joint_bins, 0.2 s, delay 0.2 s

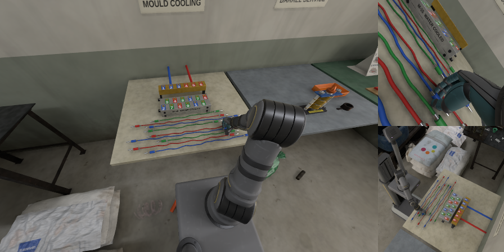R joints 29 18 -1 126 89 20 -122, 454 -150 13, 6 -8 -99, 99 14 5, 11, tips 12 26 104, 20 50 106, 5 49 106. Torso joints 519. Base. Head -9 52. Camera 13 146 635, 62 -9 -78, -15 -99 0

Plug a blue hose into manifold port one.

129 131 129 128 135 128 121 0 128 129 128 128 128 128 128 127 127 128 128 128 128 128 128
